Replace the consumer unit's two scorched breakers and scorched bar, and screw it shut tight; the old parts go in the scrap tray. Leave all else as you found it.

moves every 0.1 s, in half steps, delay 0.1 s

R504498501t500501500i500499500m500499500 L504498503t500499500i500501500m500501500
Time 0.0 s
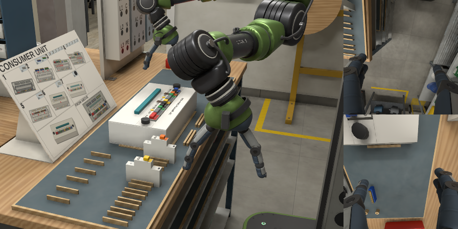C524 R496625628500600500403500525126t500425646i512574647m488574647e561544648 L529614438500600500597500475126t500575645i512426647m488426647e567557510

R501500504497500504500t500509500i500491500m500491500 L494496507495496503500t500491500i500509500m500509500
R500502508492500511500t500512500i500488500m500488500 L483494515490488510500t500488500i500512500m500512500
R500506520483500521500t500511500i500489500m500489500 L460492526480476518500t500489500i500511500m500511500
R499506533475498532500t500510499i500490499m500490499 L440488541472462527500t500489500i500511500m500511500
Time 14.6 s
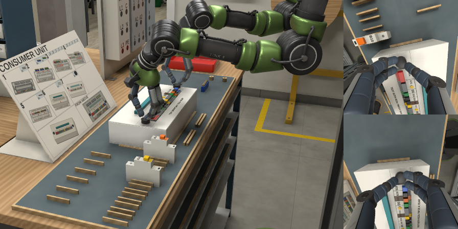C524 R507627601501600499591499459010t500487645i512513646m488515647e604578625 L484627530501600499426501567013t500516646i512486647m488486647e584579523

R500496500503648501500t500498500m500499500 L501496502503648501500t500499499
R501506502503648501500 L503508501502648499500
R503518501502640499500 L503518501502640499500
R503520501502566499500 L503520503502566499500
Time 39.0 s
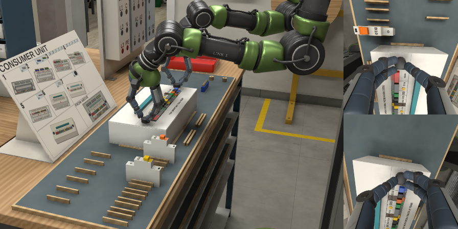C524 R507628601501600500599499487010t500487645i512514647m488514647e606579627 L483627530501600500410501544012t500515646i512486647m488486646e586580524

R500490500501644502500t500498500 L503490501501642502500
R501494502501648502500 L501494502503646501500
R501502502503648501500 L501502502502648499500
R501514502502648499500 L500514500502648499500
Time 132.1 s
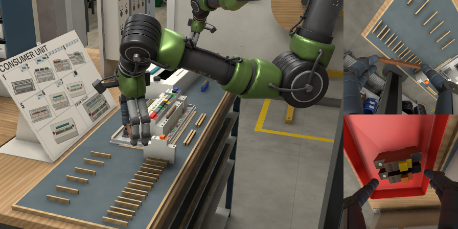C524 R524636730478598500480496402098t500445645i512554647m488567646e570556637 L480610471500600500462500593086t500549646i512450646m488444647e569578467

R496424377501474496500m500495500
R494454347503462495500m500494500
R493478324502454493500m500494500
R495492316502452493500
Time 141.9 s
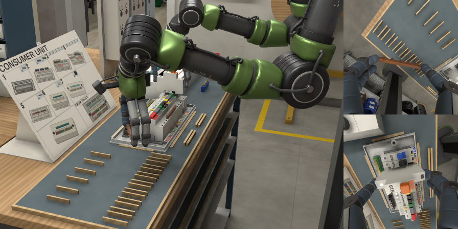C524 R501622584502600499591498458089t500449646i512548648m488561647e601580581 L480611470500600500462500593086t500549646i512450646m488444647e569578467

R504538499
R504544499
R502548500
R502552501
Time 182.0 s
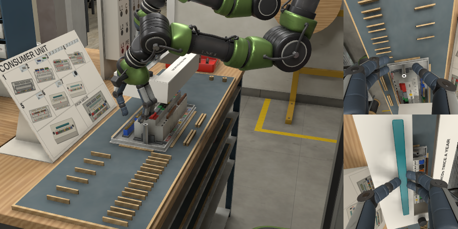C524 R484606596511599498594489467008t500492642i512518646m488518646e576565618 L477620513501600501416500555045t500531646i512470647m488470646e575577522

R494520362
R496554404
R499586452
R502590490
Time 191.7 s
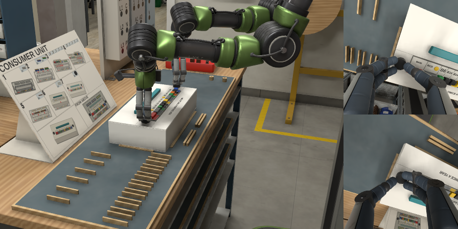C524 R506628601499600498511498401010t500484646i512511645m488511645e589572619 L483628531499600499517501599011t500514645i512486647m488486646e568575524

R500486500502410499500i500509504 L503482501502410499500
R504488500503368501500m500507503 L504482500502368499500
R505488502501356502500i500498499m500498499 L507488501503356501500
R505494502501354502500i500495498m500496498 L505492502501354502500t500499499m500500499
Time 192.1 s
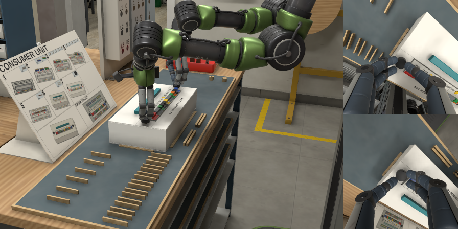C524 R506626601501600499557499418018t500485645i512520649m488519649e593574621 L483626530501600499468501595014t500516647i512486647m488486647e573576524

R502504504501356502500m500495498 L502504504501356502500
R499518503499362503500i500497499 L497516503499360503500
R496522502500406504500i500498499 L497522503500406504500
R498516501500492504500 L499516503500492504500
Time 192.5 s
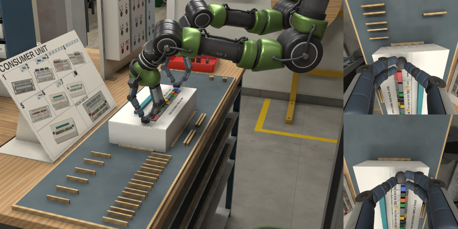C524 R506628601502600501599498489013t500485645i512515647m488515647e603577627 L483628530501600500407501537012t500515646i512486647m488486646e584579527

R503508501499574503500 L503510501501574502500
R505508502500624500500 L504508500500624500500
R501506502500642500500m500499499 L503508501500642500500m500500501
R501506502502648499500m500498499 L503506503500648500500
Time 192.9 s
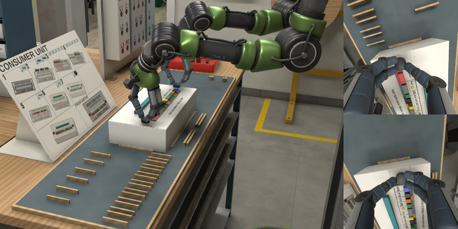C524 R506629601500600499588499452013t500484646i512514646m488515647e602577626 L483628530500600500428500570012t500515645i512486647m488486646e583579526

R503504503503650501500 L505506502502650499500
R503504503503652501500 L505506502501652497500i500501500
R503498503502622499500 L504500500501622497500
R502488504502532499500 L503490501501532497500
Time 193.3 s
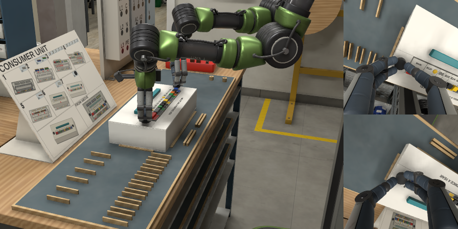C524 R506629601499600499519499402013t500485645i512514646m488515647e591572620 L483628531499600499509501600012t500515645i512486647m488486647e570575524

R501480502502440499500m500497499 L503482501502440499500
R503480501502380499500t500501500m500498500 L503482501502380499500
R505486502502360499500m500500501 L506486504503360501500
R506492504501354502500m500501501 L506492504503354501500
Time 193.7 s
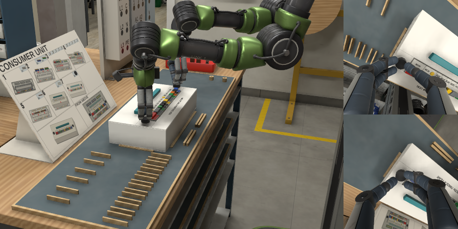C524 R506626601501600499549499413012t500485645i512514647m488513646e592573620 L483627530500600499477501597012t500515646i512486647m488486647e572576524

R502500504501354502500m500501500 L503498503501354502500
R499512503499358503500 L498512501501358502500
R498522501499378503500 L496520502501378502500
R498520501499456503500 L499520503499456503500
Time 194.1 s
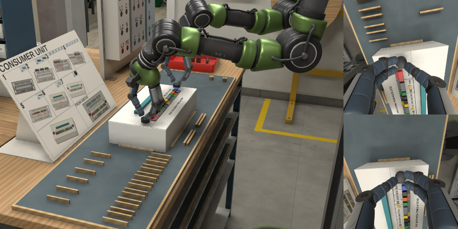C524 R506627601501600501598499482012t500485645i512514646m488514646e603577627 L484627530501600500410501544012t500515646i512486647m488486647e584579526

R501512502499544503500 L503512501499544503500
R504508500500610500500t500499500 L505508502498610501500
R503508501500638500500 L503508501500638500500
R501506502500648500500 L503508503502648499500i500499500
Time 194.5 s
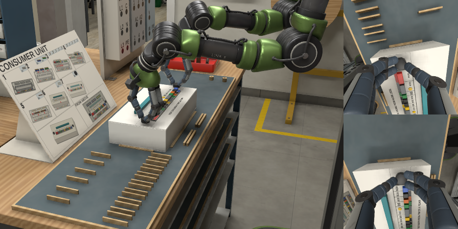C524 R506628601501600500592499460013t500485645i512514646m488515646e603577627 L483628530500600499423500563012t500516646i512487646m488486647e584579526

R502506504503650501500 L503506503502650499500t500499500m500499500
R503504503502650499500 L505506502502650499500
R503502503504648498500t500504499i500496499m500496499 L505504502502648499500
R504502505504610498500 L505504502503610497500
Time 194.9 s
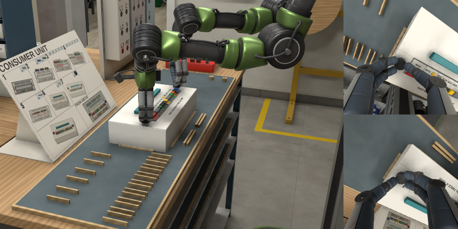C524 R506629601499600498527499404012t500485645i512515646m488515647e592573620 L483629531499600499500501600013t500516645i512486646m488486646e571576524

R504502505504562498500 L505504502503562497500t500499500
hold
R503502503
Rt500503499
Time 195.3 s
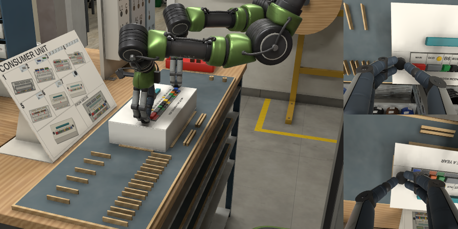C524 R506629601499600500491500400011t500486645i512514646m488515646e585569618 L484629531499600500536500593013t500515645i512486646m488486646e564573524

R502502504502500499500 L504502500500500500500
R502494504500462500500 L503494501500462500500m500501500
R501482502500414500500 L502482499500414500500i500501501
R501480502500376500500t500503499i500496499m500496499 L503480501502374499500
R503484503503360501500t500497501i500501500m500501500 L503484503502358499500i500501500
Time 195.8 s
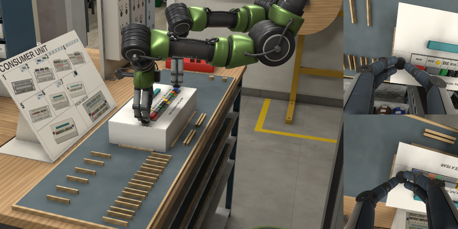C524 R506628601500600499511499401008t500488644i512514646m488513646e588571619 L483628530500600499516501599013t500515645i512485647m488486647e567574524

R503492503501354502500t500496502i500502501m500502501 L504492505503354501500
R503498503501368502500 L502496504501370502500
R502498504501414502500 L501498502501416502500
hold
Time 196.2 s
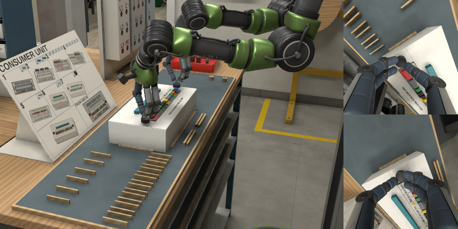C524 R506626601501600500582499443011t500486645i512514647m488513646e600576624 L484626530501600500436500577011t500515645i512487647m488486647e580578525

R500500500 L501500502499490503500
R500500500498498501500
hold
L504498500500500500500
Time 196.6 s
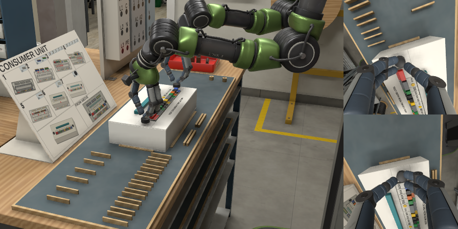C524 R506626601500600500591500458012t500485646i512514647m488513647e602577626 L483626530500600500424500565011t500515645i512487647m488486647e583579526

hold
hold
hold
R501492502 L503492501
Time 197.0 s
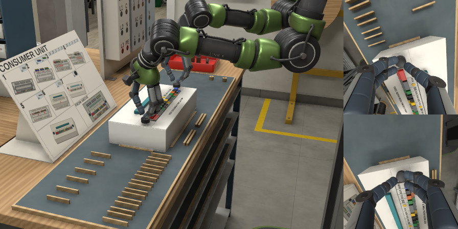C524 R506626601500600500591500458012t500485646i512514647m488513647e602577626 L483626530500600500424500565011t500515645i512487647m488486647e583579526

R503484501 L503484501
R503478501 L503478501
R503478501 L503478501
R503484501 L503484501
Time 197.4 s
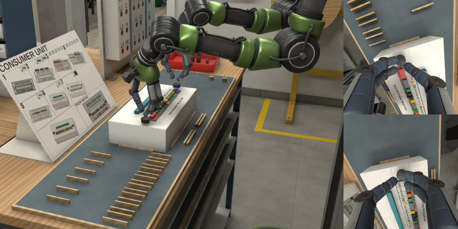C524 R506623601500600500591500458012t500485646i512514647m488513647e602577626 L483624530500600500424500565011t500515645i512487647m488486647e583579526

hold
hold
hold
hold
hold
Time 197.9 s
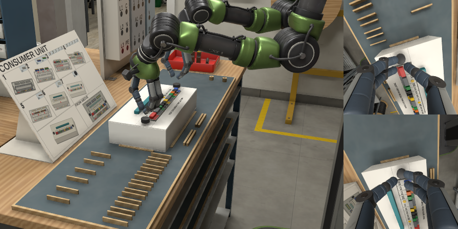C524 R506622601500600500591500458012t500485646i512514647m488513647e602577626 L483622530500600500424500565011t500515645i512487647m488486647e582579526

R502500499
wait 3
R503504501500496500500 L502502499500496500500
R503508501500492500500 L500506500500492500500
R504514500500490500500 L500512500500490500500
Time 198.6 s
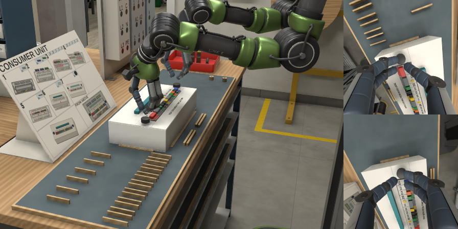C524 R506622601500600500591500459012t500485646i512514647m488513647e602577626 L483623530500600500424500565011t500515645i512487647m488486647e582579526

R503514501501490502500 L500514500500490500500
R503514501501490502500 L502514499500490500500
R503514501500482500500 L502512499500482500500
R504520500500448500500 L502518499498448501500
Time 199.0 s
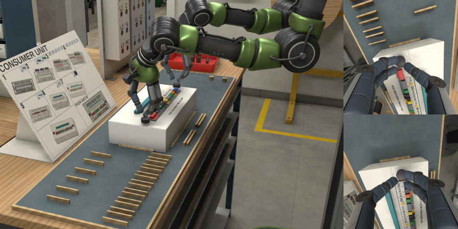C524 R506625601500600500593500464012t500485646i512514647m488513647e603577626 L483625530500600500420500560011t500515645i512487647m488486647e583579526

R504526500500414500500 L502524499498414501500
R503522501498454501500 L502520504499452503500
R501512502499530503500 L504514505501530502500
R501508502498600501500 L502514506500600500500m500500501
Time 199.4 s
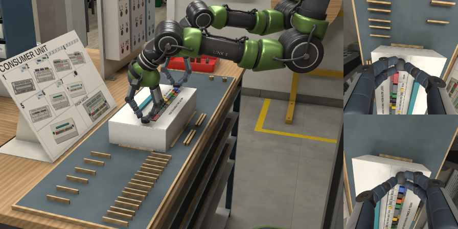C524 R506628601500600501600500498011t500485646i512514647m488513647e605578628 L483628530500600500404500529011t500515645i512487647m488486646e586579527

R501508502500634500500m500501500 L501512502500634500500
R501508502500646500500 L500512500500646500500t500501500m500497503
R502508504502650499500 L501512502503650501500m500496503
R503506503502650499500 L501510502502650499500
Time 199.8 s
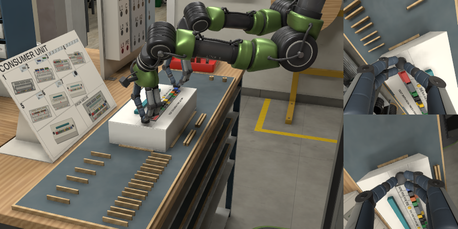C524 R506629601500600499577500436012t500485645i512514647m488514647e599576624 L484628530500600499443501582010t500515645i512487647m488489645e579578525

R503504503501650497500i500500499 L503510501502648499500m500495504
R503496503502588499500i500499499 L503502503504588498500m500494504
R502484504504492498500 L502490504504492498500t500500501
R503480501502408499500 L501486502503410501500m500492504
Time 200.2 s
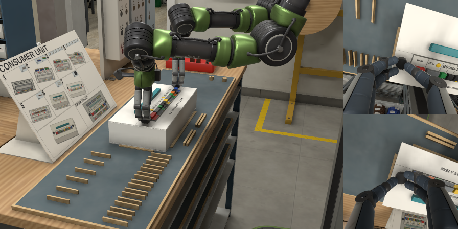C524 R506628601499600499506499400012t500485645i512514646m488515647e587571618 L483628530500600499521501598010t500515645i512487647m488489645e566574524

R503482501502368499500 L503486501501368502500
R505488502501356502500 L505488502501356502500m500501499
R505494502501354502500 L506492504501354502500m500503498
R501506502499356503500 L502504504502356504500
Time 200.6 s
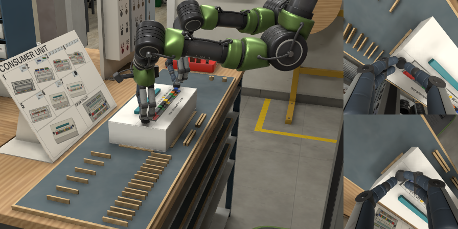C524 R506626601501600500566499425012t500485646i512514646m488515647e597575623 L483626530501600499458501591014t500515646i512487647m488482649e576577525

R498518501499360503500 L498516501500360504500m500502499
R496522502500406504500 L496522502500406504500
R498516501500492504500 L499516503499492503500
R503510501498574501500 L503510501499574503500
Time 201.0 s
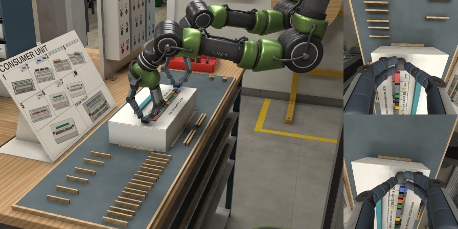C524 R506628601501600501600499495012t500485645i512514646m488515647e605578628 L483628530501600500405501532012t500515646i512487647m488485647e585579527

R503508501500622500500i500500501m500499500 L503508501500622500500
R503508501500642500500 L503508501500642500500t500500499i500499500m500501500
R503506501500648500500i500501501 L503508501502648499500
R503506503500650500500 L505506502502652499500
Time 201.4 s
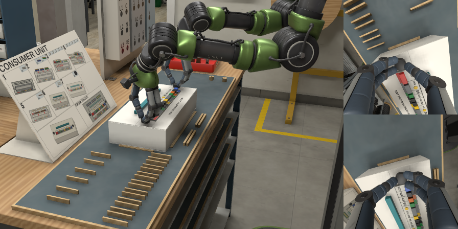C524 R506629601500600499583500444012t500485645i512513646m488515647e600576625 L483629530500600499436501577013t500516646i512486647m488486646e580578526

R503506503502652499500m500498500 L504504500502652499500t500501500
R503500503504622498500 L504500500502622499500t500495498i500505498m500503499
R503488501504532498500 L504488500502532499500
R501480502502440499500 L503480501501440497500i500504499
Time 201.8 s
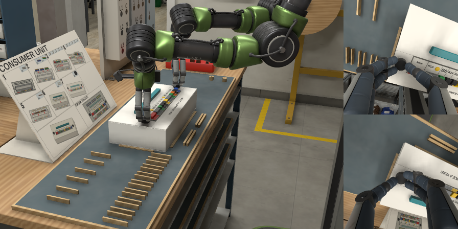C524 R506629601499600499511499401012t500485645i512514647m488515647e588571619 L483629530499600499517501599013t500517645i512486646m488487646e567574524

R503482501500380500500 L504480500502378499500t500496499
R505488502500360500500m500500499 L505486502500358500500t500497500i500501500m500502500
R505494502501354502500m500501500 L506492504501354502500t500503502i500496501m500497501
R501500502501354502500 L502500504501356502500
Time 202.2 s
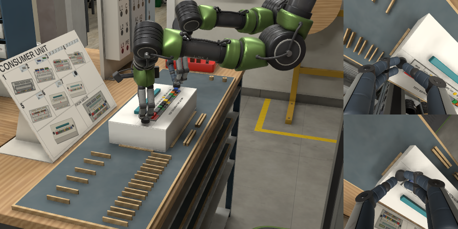C524 R506626601501600499559499419012t500485646i512514647m488513647e595575622 L483627530501600499465501594005t500512643i512490645m488489645e575577524

R499512503499358503500 L498512501499360503500m500497501
R498522501500378504500 L496522502499378503500i500498501
R498520501500456504500 L498520501500456504500
R501512502499544503500 L501510502499542503500
